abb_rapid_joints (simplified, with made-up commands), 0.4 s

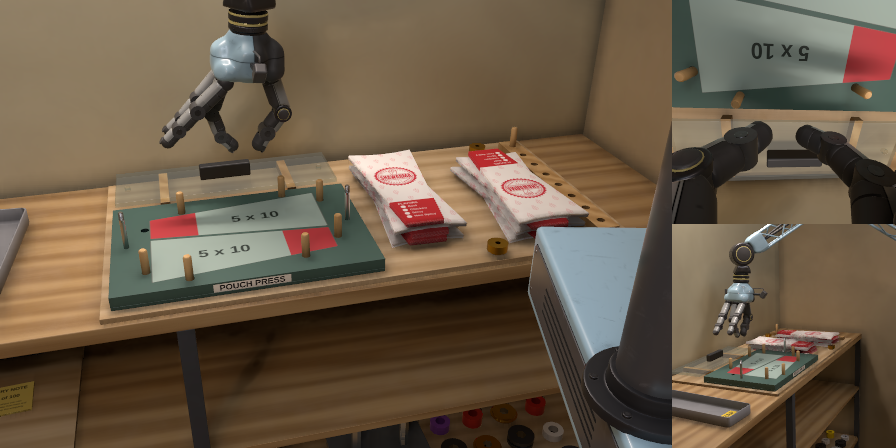R joints -30 52 26 74 -19 54 -50, 638 596 140, -1 9 -100, -29 95 9, 21, tips 0 -23 176, 30 124 157, 0 21 178, -30 118 163. Torso joints 570. Camera -432 396 582, 87 4 -49, 4 -100 -1
MoveAbsJ [-29.8,52.4,25.5,74.3,-19.4,54.4,-50.3], v10, fine, tool0;
g_MoveTo 21.1;
Set_thumb [0.0,-23.1,175.8];
Set_index [30.3,124.3,157.4];
Set_middle [0.0,21.3,177.9];
Set_ring [-30.3,118.1,162.7];
Set_torso [569.6];

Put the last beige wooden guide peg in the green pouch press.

MoveAbsJ [-19.4,49.5,26.6,80.6,-20.0,51.7,-57.8], v400, fine, tool0;
Set_thumb [0.0,-22.9,175.7];
Set_index [30.3,124.6,157.5];
Set_middle [0.0,21.5,177.9];
Set_ring [-30.3,124.5,157.4];
Set_torso [568.5];
